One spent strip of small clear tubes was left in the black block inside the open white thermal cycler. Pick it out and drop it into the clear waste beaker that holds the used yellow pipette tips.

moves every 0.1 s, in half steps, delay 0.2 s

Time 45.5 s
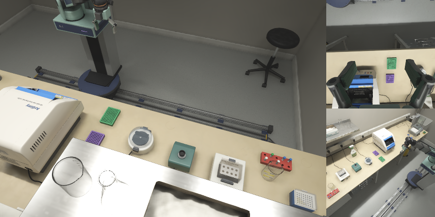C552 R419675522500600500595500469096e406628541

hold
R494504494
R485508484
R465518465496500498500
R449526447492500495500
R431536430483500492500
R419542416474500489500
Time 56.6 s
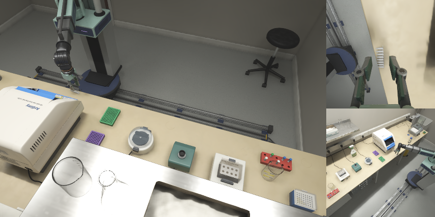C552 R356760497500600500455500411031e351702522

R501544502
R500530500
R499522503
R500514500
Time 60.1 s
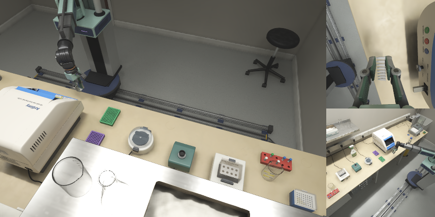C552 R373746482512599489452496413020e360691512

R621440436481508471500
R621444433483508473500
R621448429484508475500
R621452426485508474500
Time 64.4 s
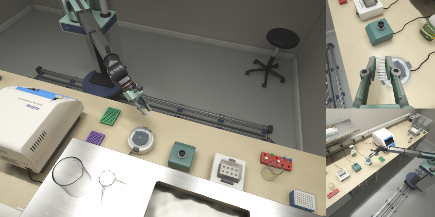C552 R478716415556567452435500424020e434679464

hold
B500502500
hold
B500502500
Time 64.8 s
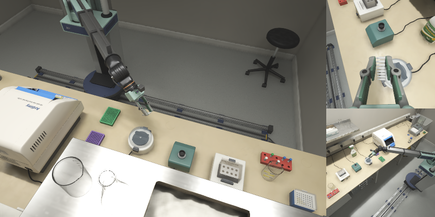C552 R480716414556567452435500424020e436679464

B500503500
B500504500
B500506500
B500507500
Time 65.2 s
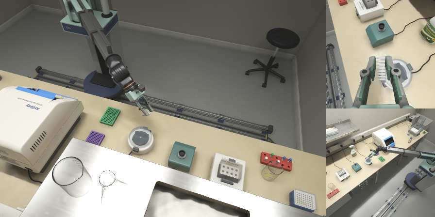C552 R480715414556567452435500424020e437679463

B500508500
B500509500
B500510500
B500511500
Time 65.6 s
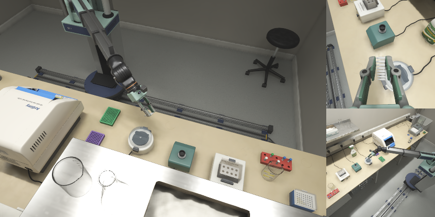C552 R483715413556567452435500424020e440679462

B500511500
B500511500
B500510500
B500510500
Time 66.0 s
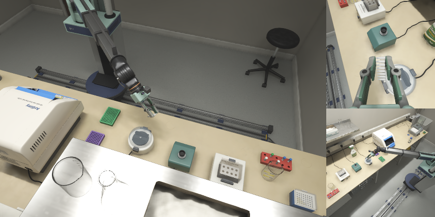C552 R487715412556567452435500424020e444679461

B500510500
B500509500
B500508500
B500507500
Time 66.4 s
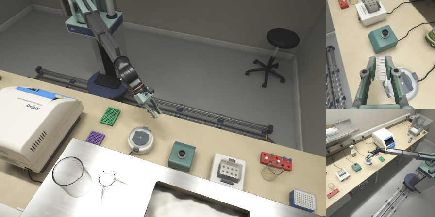C552 R491715410556567452435500424020e448679460

B500506500
B500504500
B500503500
hold
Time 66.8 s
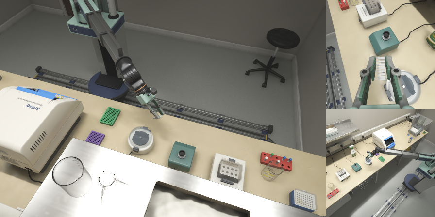C552 R494716409556567452435500424020e451679459

hold
B500501500
B500503500
B500505500
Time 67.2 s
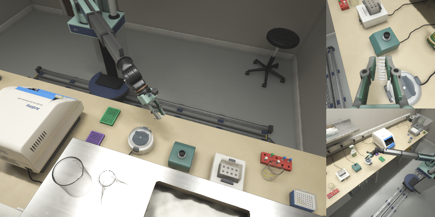C552 R495716409556567452435500424020e451679459

B500507500
B500508499
B500509499
B500509500
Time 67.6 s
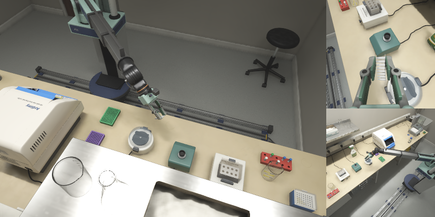C552 R497715408556567452435500424020e454679458

B500510500
B500510500
B500511500
B500511500
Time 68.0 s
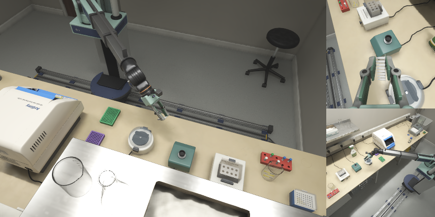C552 R500715407556567452435500424020e456679457

B500511500
B500510500
B500509500
B500509500
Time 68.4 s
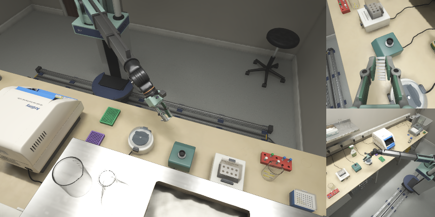C552 R504715406556567452435500424020e461679455

B500508500
B500507500
B500505500
B500504500
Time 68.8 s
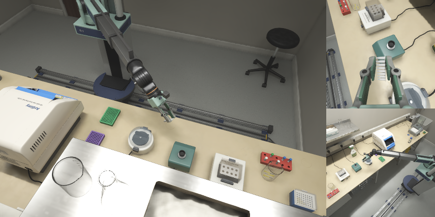C552 R508716404556567452435500424020e465679454

B500503500
hold
hold
B500502500
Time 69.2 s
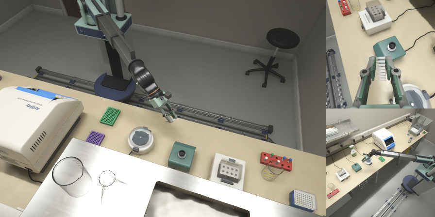C552 R509715404556567452435500424020e466679454

B500504500
B500505500
B500506500
B500507500
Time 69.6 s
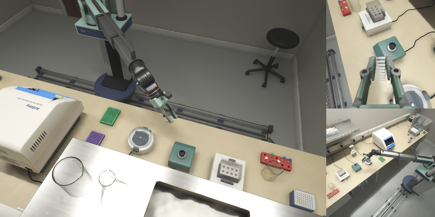C552 R510716404556567452435500424020e467679453

B500509500
B500510500
B500510500
B500510500
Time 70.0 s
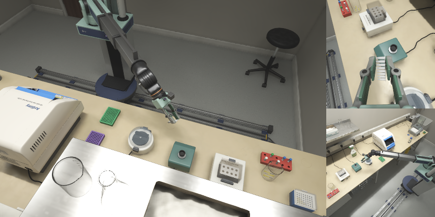C552 R513715403556567452435500424020e469679453

B500511500
B500511500
B500511500
B500510500
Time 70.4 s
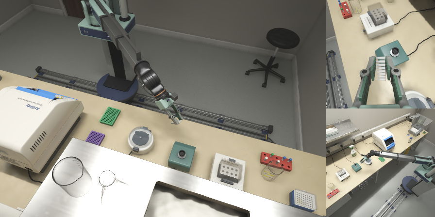C552 R517715401556567452435500424020e475679451

B500509499
B500509499
B500508500
B500507500
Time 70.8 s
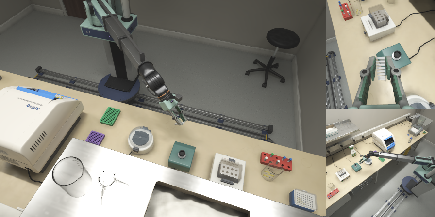C552 R521716400556567452435500424020e477679450

B500505500
B500504500
hold
hold
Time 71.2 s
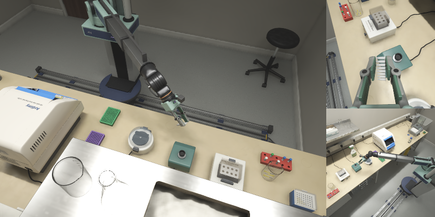C552 R523715399556567452435500424020e480679449

B500501500
B500502500
B500504500
B500505500
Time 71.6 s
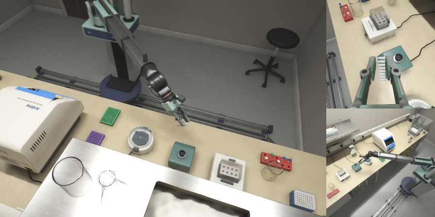C552 R524715399556567452435500424020e481679449

B500507500
B500508500
B500509500
B500509500
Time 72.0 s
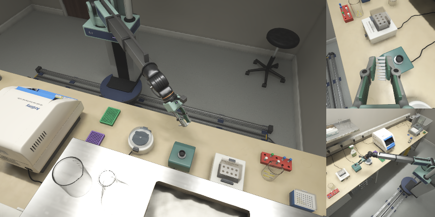C552 R526715398556567452435500424020e484679448

B500510500
B500511500
B500511500
B500511500
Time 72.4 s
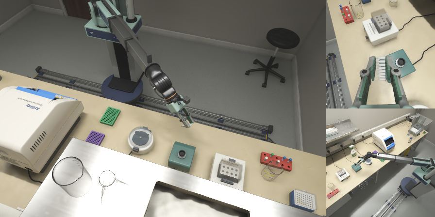C552 R530715397556567452435500424020e487679446

B500510500
B500510500
B500509500
B500509499
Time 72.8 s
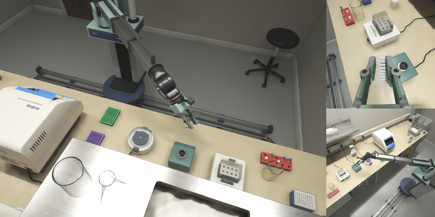C552 R534715396556567452435500424020e491679445

B500508500
B500507500
B500505500
B500503500
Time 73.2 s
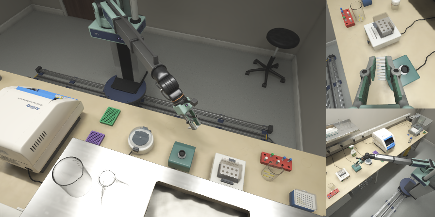C552 R538715394556567452435500424020e495679444

B500502500
hold
B500501500
B500502500
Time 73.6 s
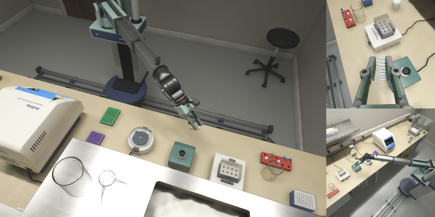C552 R539715394556567452435500424020e496679444

B500504500
B500506500
B500507500
B500508500
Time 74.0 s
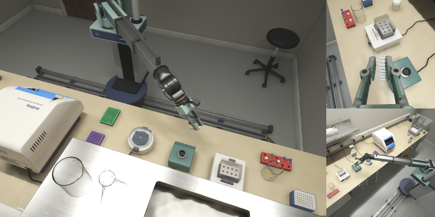C552 R540715393556567452435500424020e497679443

B500509500
B500510500
B500510500
B500510500
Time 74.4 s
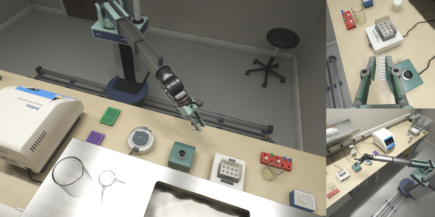C552 R542715393556567452435500424020e499679442

B500511500
B499511500
B499511499
B500510499
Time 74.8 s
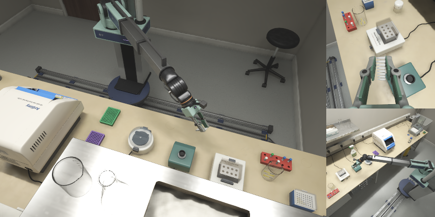C552 R547715391556567452435500424020e505679441

R499500498 B501509500
B500508500
B500507500
B500506500
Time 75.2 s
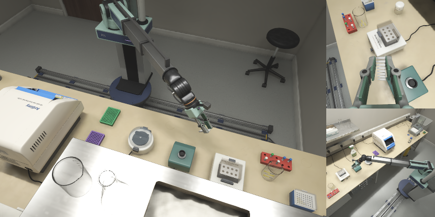C552 R550716390556567452435500424020e507679439

B500505500
B500503500
B500502500
hold
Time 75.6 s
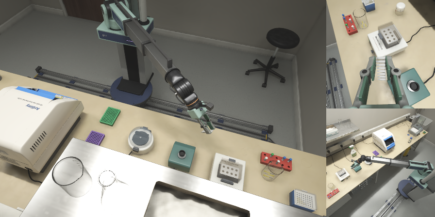C552 R553715389556567452435500424020e510679439

B500501500
B500503500
B500505500
B500506500
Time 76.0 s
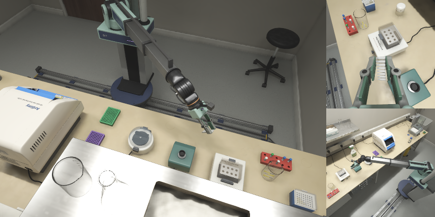C552 R553715389556567452435500424020e510679438

B500507500
B500508500
B500509500
B500510500
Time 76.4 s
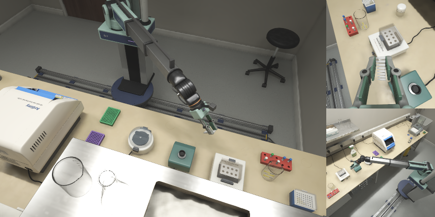C552 R555715388556567452435500424020e513679438

B500510500
B500511500
B500511500
B500511500
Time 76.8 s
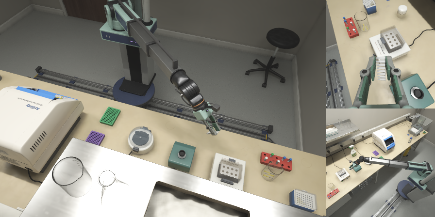C552 R559715387556567452435500424020e516679436

B500510500
B500510500
B500509500
B500508500
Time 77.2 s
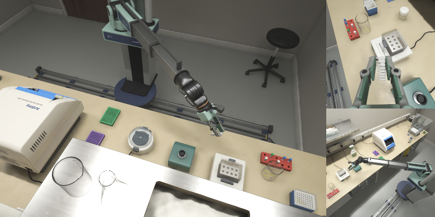C552 R564715385556567452435500424020e522679435

B500507500
B500506500
B500505500
hold
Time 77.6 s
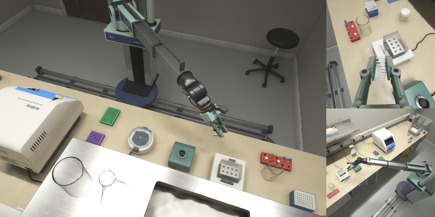C552 R567715384556567452435500424020e524679434

hold
B500501500
B500502500
B500503500
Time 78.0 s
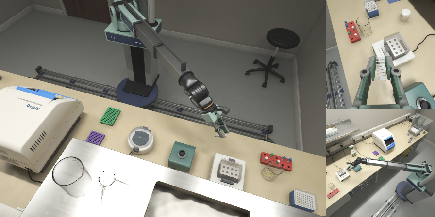C552 R568715384556567452435500424020e525679433

B500505500
B500506500
B500508500
B499508500
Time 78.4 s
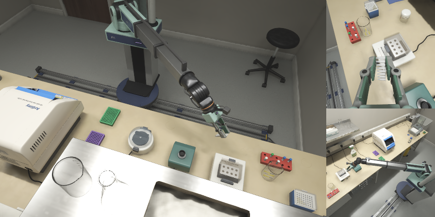C552 R569715383556567452435500424020e526679433

B499509499
B500510499
B501511500
B500511500
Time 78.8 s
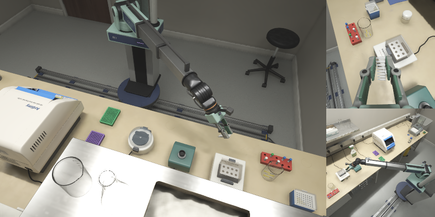C552 R573715382556567451435500424020e530679432

B499511500
B500511500
B501510500
B500509500
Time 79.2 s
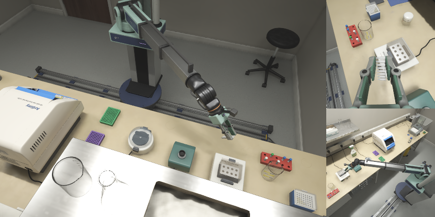C552 R577715381556567451435500424020e535679430

B499509500
B500508500
B500507500
B500505500
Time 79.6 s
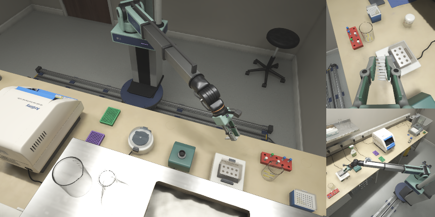C552 R580715380556567451435500424020e537679429

B500504500
hold
hold
B500501500
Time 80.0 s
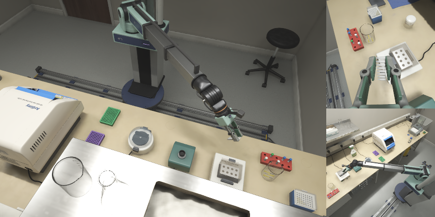C552 R583716379556567452435500424020e540679429

B500503500
B500505500
B500507500
B500508500
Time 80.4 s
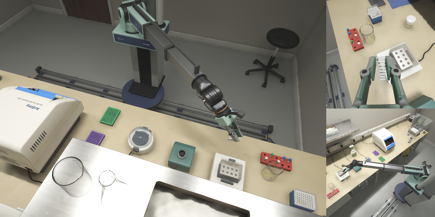C552 R583715379556567451435500424020e540679428

B500510500
B500511500
B500513500
B500514500
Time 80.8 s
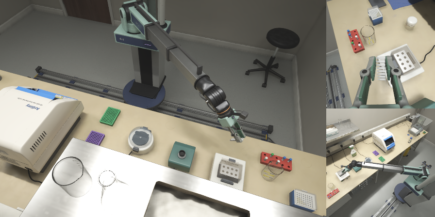C552 R586715378556567451435500424020e543679427

B500515500
B500516500
B500517499
B500517499
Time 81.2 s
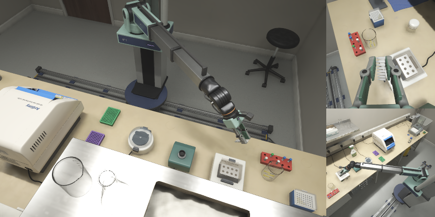C552 R592715376556567451435500424020e550679425

B500517500
B500518500
B500518500
B499518500
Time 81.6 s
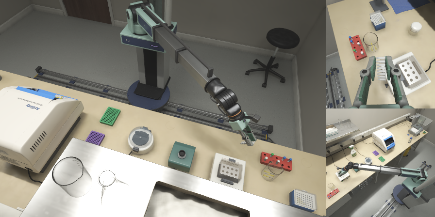C552 R599715373556567451435500424020e557679423

B499517500
B500517500
B501516500
B500515500
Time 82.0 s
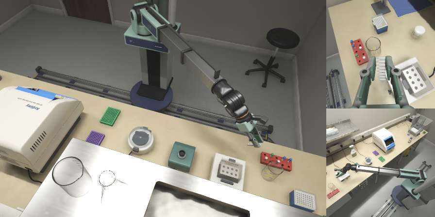C552 R606715371556567451435500424020e564679421

B499513500
B500512500
B500511500
B500510500
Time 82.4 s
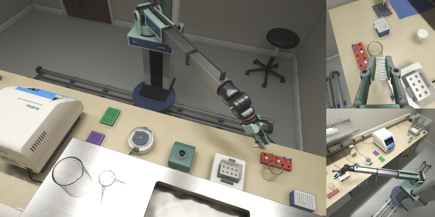C552 R612715369556567451435500424020e569679419

B500508500
B500506500
B500505499
hold
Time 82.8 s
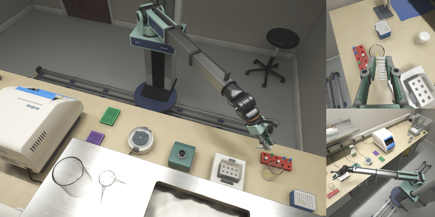C552 R615716368556567451435500424020e572679418

hold
hold
hold
hold
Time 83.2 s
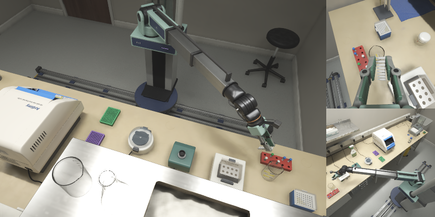C552 R616715367556567451434500424020e573679417

hold
R513510494498500497500
R527522487494500494500
R550542475490498488500
R570556464486498483500
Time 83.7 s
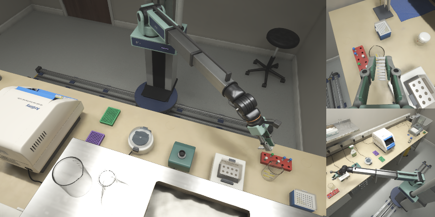C552 R616716367556567451434500424020e574681417

R581570457484498479500
R584576457482498480500
R569580467485500484500
R547578477490500488500
